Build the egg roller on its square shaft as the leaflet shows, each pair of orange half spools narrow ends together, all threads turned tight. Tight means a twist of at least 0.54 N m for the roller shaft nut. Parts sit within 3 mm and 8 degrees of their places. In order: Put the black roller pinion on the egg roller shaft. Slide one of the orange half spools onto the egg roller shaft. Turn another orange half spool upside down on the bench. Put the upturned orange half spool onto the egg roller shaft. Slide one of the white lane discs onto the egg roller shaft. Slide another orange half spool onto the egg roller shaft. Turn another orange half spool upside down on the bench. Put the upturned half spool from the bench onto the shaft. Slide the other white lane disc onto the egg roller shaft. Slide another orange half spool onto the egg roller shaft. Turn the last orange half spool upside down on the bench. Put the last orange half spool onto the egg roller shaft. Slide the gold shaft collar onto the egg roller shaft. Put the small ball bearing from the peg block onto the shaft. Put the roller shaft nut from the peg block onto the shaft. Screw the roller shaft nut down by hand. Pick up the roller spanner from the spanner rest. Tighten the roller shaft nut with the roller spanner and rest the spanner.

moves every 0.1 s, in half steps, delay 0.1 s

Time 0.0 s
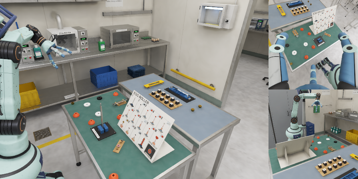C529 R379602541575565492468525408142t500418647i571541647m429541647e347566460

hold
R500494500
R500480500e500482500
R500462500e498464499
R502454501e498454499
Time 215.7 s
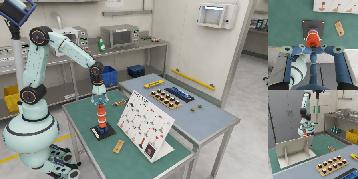C529 R444667501499600501491500400008t500488631i510506632m491507633e371557506

R499502502500604500500
R498502504501604498500
R501500503500602500500
R501500503500602500500
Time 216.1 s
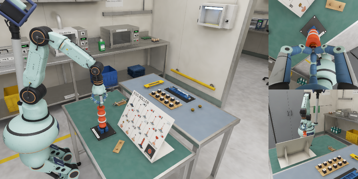C529 R444667501500600500423500436008t500487631i511506632m491506632e371557506

R501500503500598500500
R499500502500562500500
R499500502500520500500t500502499m503498498
Ri496499498m502498498
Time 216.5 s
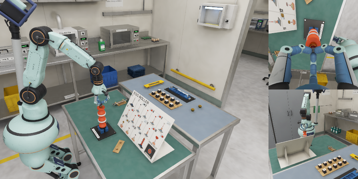C529 R444667502500600500401500486008t500487632i511505632m491505632e371557506

R502500501500500500500t500501499
Ri497500499m501499499
R502502501t500501500i499500500m501500500
R502502501501492498500t500499500i501500500m499500500
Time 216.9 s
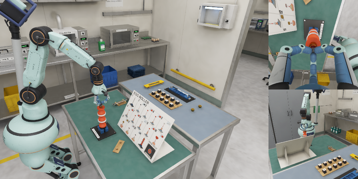C529 R444667502500600500401500487008t500487631i511506632m491506632e371557506

R502502501500454500500t500496500i503501500m497501500
R502502501498412499500i504502500m496502500
R502502501498392499500
R500500500498390499500
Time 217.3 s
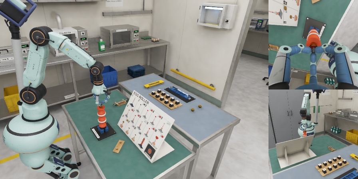C529 R444667502500600500416500446014t500484631i514507632m488507632e371557506

R498500499499388502500m497502500
R498500499499390502500t500499501i501501500
R500500500500388500500
R500500500498388499500t500499501
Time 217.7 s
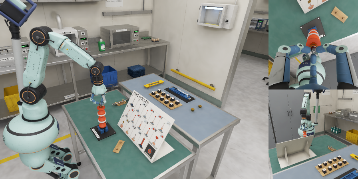C529 R444667502500600500484500401018t500483632i515508632m485509632e371557506

R500500500498388499500
R500500500499388502500
R500500500499388502500
R500500500500388500500
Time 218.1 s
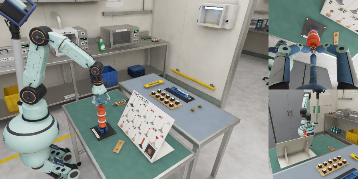C529 R444667502500600500563500422019t500482632i516509632m485509632e371557506

R500500500498388499500
R500500500498388499500
R500500500499388502500
R501500498499388502500
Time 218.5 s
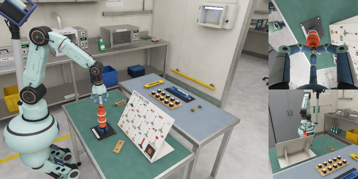C529 R444667502501600500600500494019t500482632i516509632m485509632e371557506

R501502498498386499500
R500500500498388499500
R499500502497388501500
R500500500497388501500
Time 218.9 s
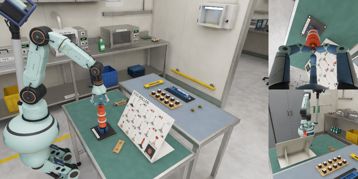C529 R444667502500600500571500570019t500482632i516509632m485509632e371557506

R500500500500388500500
R500500500500390500500
R500500500498388499500
R500500500497388501500
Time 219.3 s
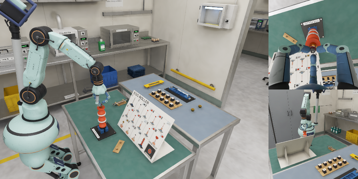C529 R444667502500600500495500600019t500482632i516509632m485509632e371557506

R500500500497388501500
R500500500498388499500
R500500500500388500500
R500500500500398500500t500505500i496498500m504497500
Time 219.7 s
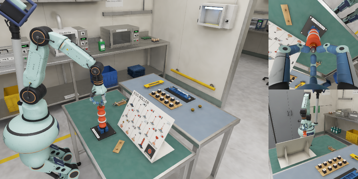C529 R444667502500600500423500563019t500482632i516509632m485509632e371557506

R500500500500434500500
R500500500498476499500t500505500i496498500
Rt500504500i496498500m504498500
R500500500500500500500t500499500i500500501m504498500
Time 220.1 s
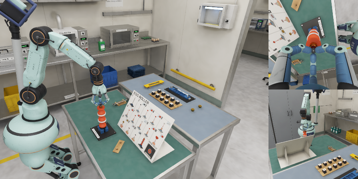C529 R444667502500600500404500528011t500487633i512507633m489507632e371557506

Ri501500500m502499500
Rt500502498i497498497m502499498
Rt500505497i494497496m504498496
Rt500503499i496498498m502499498
hold
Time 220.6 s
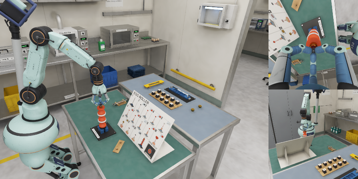C529 R444667502500600500404500528009t500487632i512507632m490506632e371557506

hold
R500502500500544500500i496497498m503498498
R500502500502586501500t500503498i495497497m504498497
R500502500502602501500
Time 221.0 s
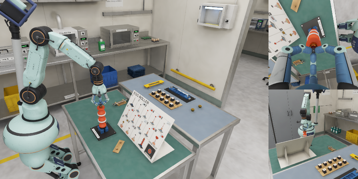C529 R444667502500600500413500549009t500487632i512507633m490506632e371557506

R500502500500604500500
R499502502500604500500
R497502501503604499500m504498498
R497502501503606499500
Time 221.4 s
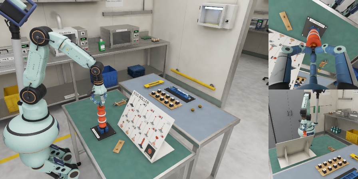C529 R444667502500600500471500596009t500487632i512507632m490505632e371557506

R499502502502606501500
R499502502502606501500
R499502502500606500500
R499502502500604500500
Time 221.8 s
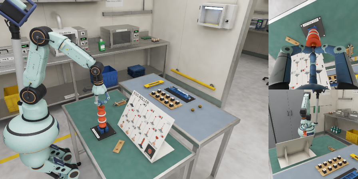C529 R444667501500600500547500588009t500487632i511507632m489505632e371557506

R499502502503606499500
R498502504503606499500
R498500504502606501500
R498502504502606501500
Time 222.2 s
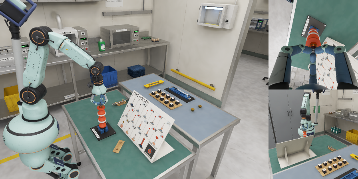C529 R444667501500600500596500529009t500487632i511507632m489505633e371557506

R501502503500604500500
R501502503501604498500
R501502503503606499500
R501502503503604499500
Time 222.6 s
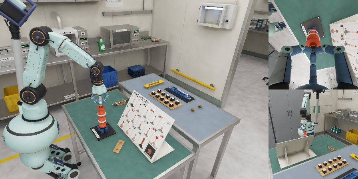C529 R444667501500600500588500453009t500487632i511506632m489506633e371557506

R501502503502604501500
R501502503500604500500
R501502503500604500500
R501502503501606498500
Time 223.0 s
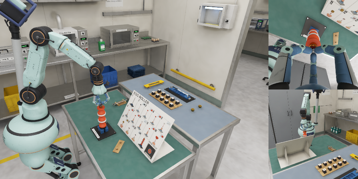C529 R444667501500600500530500405009t500488632i511506632m489507633e371557506

R501502503503604499500
R501502503503606499500t500503498i496499498m504496497
R500502500500604500500
R500502500500604500500
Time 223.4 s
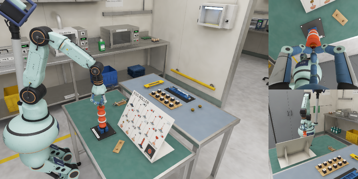C529 R444667502500600500454500411009t500488632i512506632m490508633e371557506

R499502502501604498500m504495497
R499502502501606498500
R499500502502598501500
R502502501502560501500
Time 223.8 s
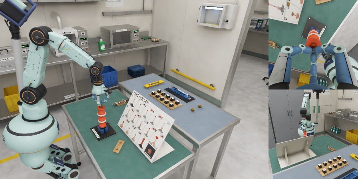C529 R444667502500600500405500469009t500488632i512506632m490506632e371557506

R500502500500522500500
R500500500
hold
Rt500502499i496500498m503498498
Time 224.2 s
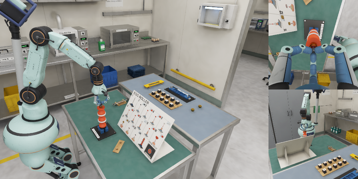C529 R444667502500600500401500487008t500488632i512506632m491506632e371557506

R500502500t500501499i499500499m501499499
R501504498500492500500t500499500i501500500m499501500
R501504498500454500500t500496500i503501500m497502500
R500502500500412500500t500495500i505502500m496503500
R500500500500392500500m497502500
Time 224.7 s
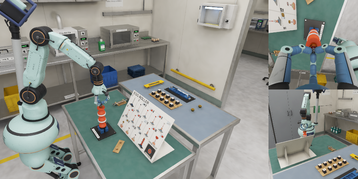C529 R444668502500600500407500464012t500486632i513507632m489507632e371557506

R500500500498388499500t500498500i502501500m497502500
R500500500498388499500
R500500500497390501500t500499501
R500500500499388502500i500501501m499500501
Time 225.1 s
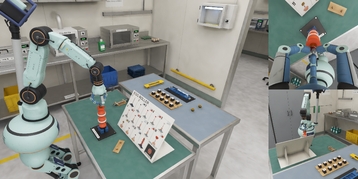C529 R444668502500600500463500407019t500483632i516508632m485509632e371557506

R500500500499386502500
R500500500500386500500
R500500500500390500500
R500500500498390499500
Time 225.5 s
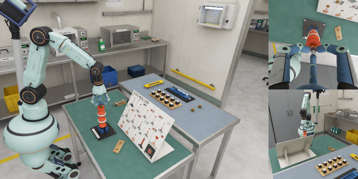C529 R444668502500600500546500411020t500482633i516509633m485509633e371557506

R500500500498390499500
R500500500499388502500
R500500500499388502500
R500500500500388500500
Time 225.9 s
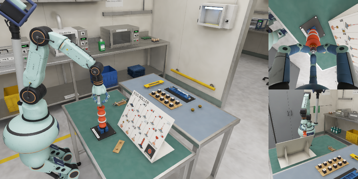C529 R444668502500600500597500474020t500482633i516509633m485509633e371557506

R500500500498390499500
R500500500497388501500
R500500500497386501500
R500500500500386500500
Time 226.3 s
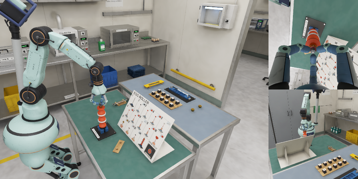C529 R444668502500600500584500554020t500482633i516509633m485509633e371557506

R500500500500388500500
R500500500497390501500
R500500500497390501500
R500500500500390500500
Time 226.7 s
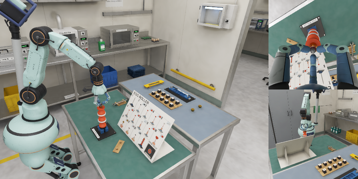C529 R444668502500600500515500599020t500482633i516509633m485509633e371557506

R500500500500390500500
R500500500498390499500
R500500500498388499500
R500500500497388501500
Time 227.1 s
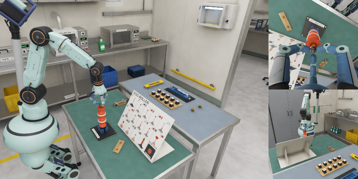C529 R444668502500600500437500578020t500482633i516509633m485509633e371557506

R500500500497396501500t500505500i495497500m505497500
R500500500500436500500
Rt500505500i495497500m505497500
Rt500504500i495497500m505497500
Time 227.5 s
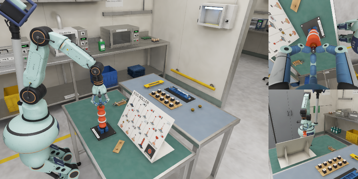C529 R444668502500600500404500528012t500486633i512507633m488507633e371557506

R500500500500500500500t500500499i499499499m501499499
Rt500501498i496498497m503498497
Rt500503497i495497495m505497495
hold
hold
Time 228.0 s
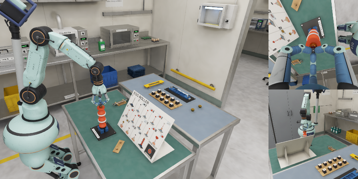C529 R444667502500600500404500528009t500487632i511506633m490506632e371557506

R500502500500544500500m504498498
R500502500500588500500
R500502500502602501500m504498497
R500502500502604501500
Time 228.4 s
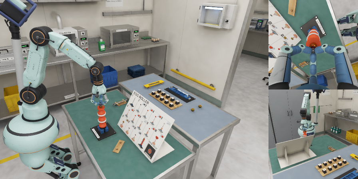C529 R444667502500600500423500564009t500487632i511506633m490506632e371557506

R500502500500606500500
R500502500500604500500
R500500500503604499500
R500500500503604499500
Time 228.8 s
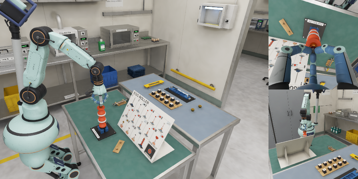C529 R444668501500600500490500600009t500487632i511507632m490506632e371557506

R500502500500606500500
R499502502500606500500
R499500502502604501500
R499500502503604499500
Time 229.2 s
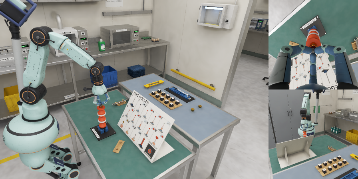C529 R444668501500600500564500577009t500487632i511506632m489505632e371557506

R500502500501604498500
R499500502500604500500
R499500502502606501500i497497498
R500502500503604499500
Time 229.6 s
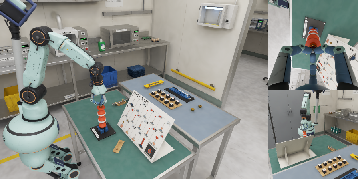C529 R444668501500600500600500510009t500487632i510506632m489505632e371557506

R500500500501604498500
R499500502500606500500
R501502503502604501500
R501502503503604499500
